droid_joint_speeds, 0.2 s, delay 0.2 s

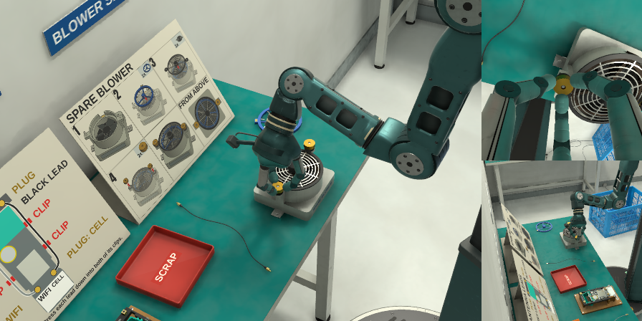R joints -22 1 109 40 -101 109, 341 182 95, 0 0 -100, 26 -97 0, 21, tips 0 -17 152, 18 10 152, -15 9 152. Torso joints 773. Camera -400 712 1076, 61 -36 -70, -57 -82 -7

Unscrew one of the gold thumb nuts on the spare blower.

[0.00, 0.00, 0.01, 0.00, 0.00, 0.00, 0.82, 0.000, -0.034, 0.009, 0.037, 0.020, 0.011, -0.033, 0.018, 0.011, 0.000]
